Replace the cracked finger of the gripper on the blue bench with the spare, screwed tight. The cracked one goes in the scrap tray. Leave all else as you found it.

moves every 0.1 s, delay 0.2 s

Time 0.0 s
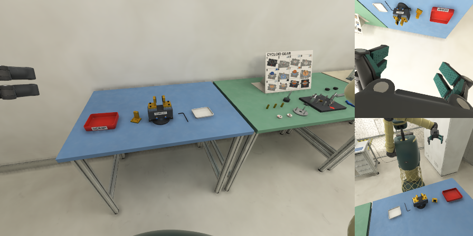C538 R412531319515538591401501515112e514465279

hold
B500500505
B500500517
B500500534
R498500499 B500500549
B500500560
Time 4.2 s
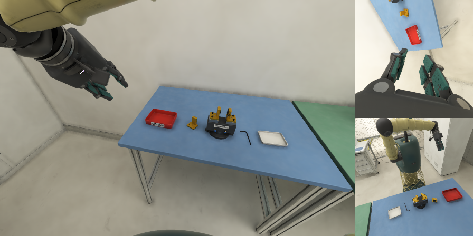C538 R457545341510577564430551450042e570481312

R550514521483478487500
R549515521483477488500
R549515519484476490500e552541511
R551515518484476491500e551543508
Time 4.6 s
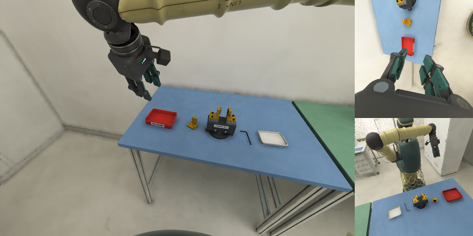C538 R479551350507589545462544419042e595497319

R552516516485476492500e548541503
R550516515485475494500e545540500
R550516514485475495500e542539497
R552516513486475496500e540538494
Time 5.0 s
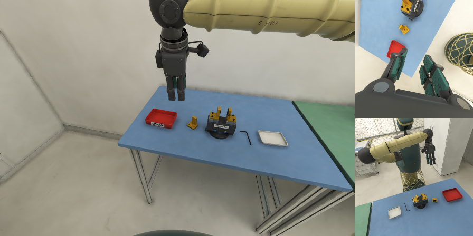C538 R501558357503597525500525403042e617516321

R552516512486475498500e538538492
R552516510486475499500e535537490
R552517509487475500500e532525483
R552516508487475501500e529516479
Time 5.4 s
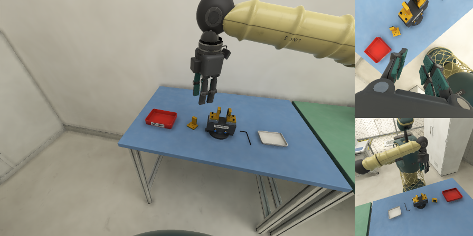C538 R524566362500600505537505407042e634533317

R551515506488476502500e526510477
R552517506488476503500e524509477
R552517506488476505500e521502476
R552517506488476506500e518497476
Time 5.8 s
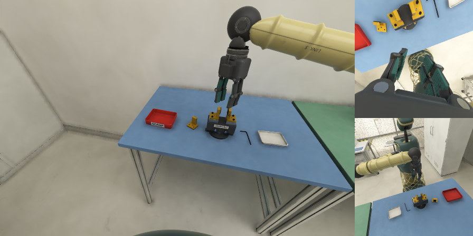C538 R547573365497599486568491427042e646539307

R550518505489477507500e514497479
R549519506489479507500e511496482
R546522507490481507500e508498487
R542525509491482508500e504497492
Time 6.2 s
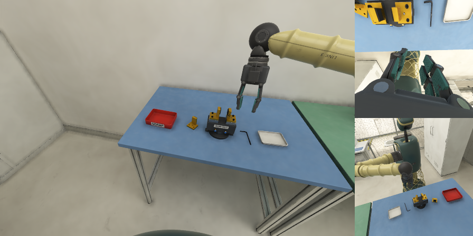C538 R569581367494594467589490456042e653538298

R536529511493485507500e502503498
R530531513495488506500e499501502
R523535514496491504500e497505508
R517536515498494502500e497511511
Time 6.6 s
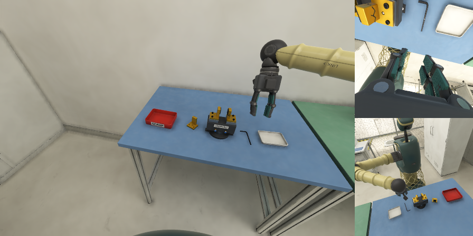C538 R585594372492589455598498478042e654539296

R510538515499497501500
R506537514500498500500
R503533512
R501527508
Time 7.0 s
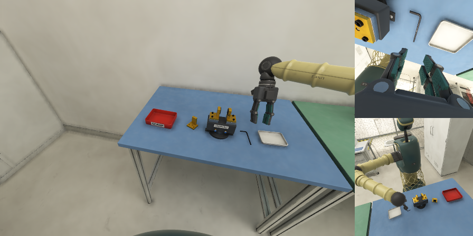C538 R591610378492587452599500485042e653544301

R500520505
R500514503
R500508501
R499503500
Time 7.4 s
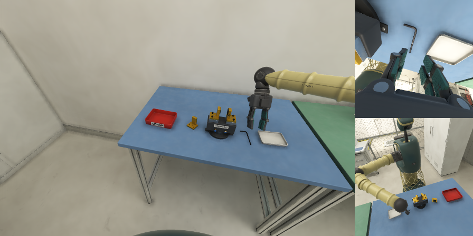C538 R592619381493587452599500485042e652548304

hold
R499500500
hold
hold
hold
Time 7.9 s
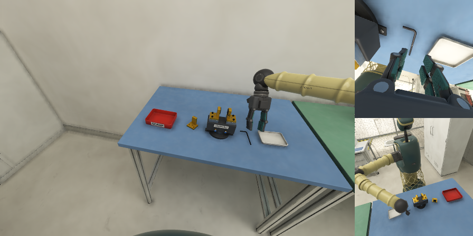C538 R592620381493588452599500485042e652548304

hold
hold
R499499500
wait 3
R497508501500500500480
R494516502
R493520502499499500500
R493519502
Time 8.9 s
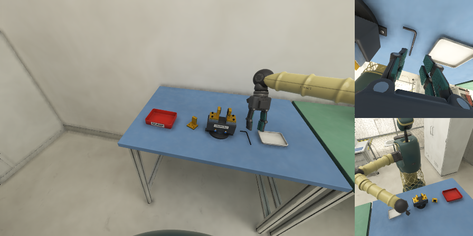C538 R591623381493588452599500485036e651549306

R495516501
R497513501
R498511500
R499508500
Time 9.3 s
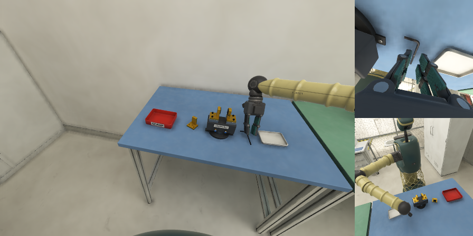C538 R589630382493587451599500486022e650552308

R500504500
hold
hold
R500504500500500500490
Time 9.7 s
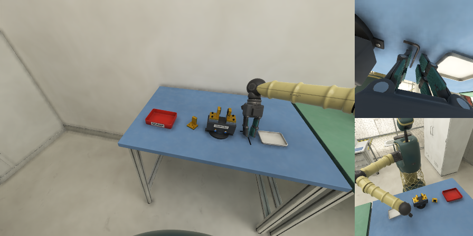C538 R589632382493587452599500486022e650553309

R500504500500500500490
R500504500500500500490
R500504499500500500486
hold
